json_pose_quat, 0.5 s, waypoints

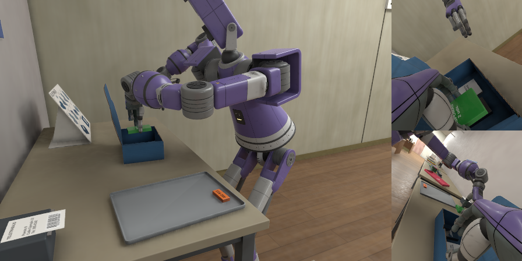R 197 -382 973, 22 26 -94, 60 72 34, 34, tips 15 22 124, 23 71 125, 6 71 125, -10 40 66. L 402 -216 940, -2 -1 -100, 32 95 -2, 51, tips 16 -11 124, 24 -77 125, 7 -76 125, -10 -41 60. Base. Camera 832 754 1230, -57 -77 -29, -80 60 -1
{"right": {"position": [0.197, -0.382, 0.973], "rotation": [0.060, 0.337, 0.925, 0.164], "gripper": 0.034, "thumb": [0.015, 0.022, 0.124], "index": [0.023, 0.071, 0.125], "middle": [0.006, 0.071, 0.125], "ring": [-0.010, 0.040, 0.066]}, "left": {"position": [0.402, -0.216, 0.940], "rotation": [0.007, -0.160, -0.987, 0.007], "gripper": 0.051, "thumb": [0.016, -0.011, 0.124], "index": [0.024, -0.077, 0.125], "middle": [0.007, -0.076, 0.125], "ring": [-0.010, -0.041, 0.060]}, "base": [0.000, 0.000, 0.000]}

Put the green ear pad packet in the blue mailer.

{"right": {"position": [0.197, -0.381, 0.973], "rotation": [0.061, 0.337, 0.925, 0.166], "middle": [0.006, 0.070, 0.125]}, "left": {"position": [0.350, -0.333, 0.942], "rotation": [0.005, -0.158, -0.987, 0.010], "gripper": 0.037, "thumb": [0.016, -0.016, 0.124], "index": [0.024, -0.076, 0.125], "middle": [0.007, -0.074, 0.125]}}
